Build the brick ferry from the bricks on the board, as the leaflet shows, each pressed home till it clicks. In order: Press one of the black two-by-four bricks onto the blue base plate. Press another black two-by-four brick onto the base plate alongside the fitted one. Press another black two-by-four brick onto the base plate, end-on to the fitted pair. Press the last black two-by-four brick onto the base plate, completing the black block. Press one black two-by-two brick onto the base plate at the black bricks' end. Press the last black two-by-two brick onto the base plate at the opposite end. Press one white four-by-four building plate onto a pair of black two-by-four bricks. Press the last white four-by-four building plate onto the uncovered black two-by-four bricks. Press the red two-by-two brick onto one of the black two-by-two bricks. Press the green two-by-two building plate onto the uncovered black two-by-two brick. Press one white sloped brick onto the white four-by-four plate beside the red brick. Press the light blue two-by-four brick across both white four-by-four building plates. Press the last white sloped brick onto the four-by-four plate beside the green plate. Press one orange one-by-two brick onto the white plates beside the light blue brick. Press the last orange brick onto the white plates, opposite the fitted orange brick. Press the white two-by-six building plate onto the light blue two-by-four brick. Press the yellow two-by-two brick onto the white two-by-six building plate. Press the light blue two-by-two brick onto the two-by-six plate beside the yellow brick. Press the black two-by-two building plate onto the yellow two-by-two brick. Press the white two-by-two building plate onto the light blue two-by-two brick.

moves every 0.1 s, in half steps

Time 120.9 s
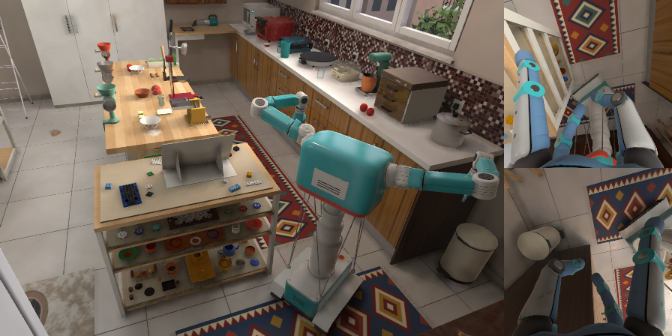C534 R793768597500600500420500560019t500484623i592500612m500516623r404500609e758711533 L583753732500600500558500581015t500515623i590500614m500486623r410500614e521703698

L426500513500472500500
L428500512501472502500
L428498512501472502500
L428498512500472500500
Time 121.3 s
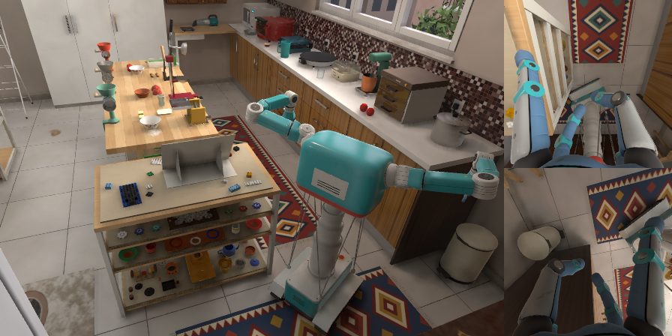C534 R793768597500600500420500560019t500484623i592500612m500516623r404500609e758711533 L567753736500600500540500592015t500515623i590500614m500486623r410500614e514706687

L427500510500472500500
L428500507500472500500e485514462
L428498507500474500500
L428498507500474500500
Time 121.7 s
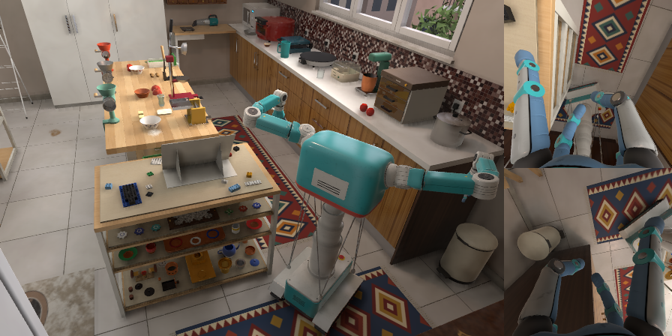C534 R793768597500600500420500560019t500484623i592500612m500516623r404500609e758711533 L551753739501600500520500598015t500515623i590500614m500486623r410500614e511708679

L427500505501472502500
L428500503501472502500
L428500503500472500500
L428506503500472500500e500486484
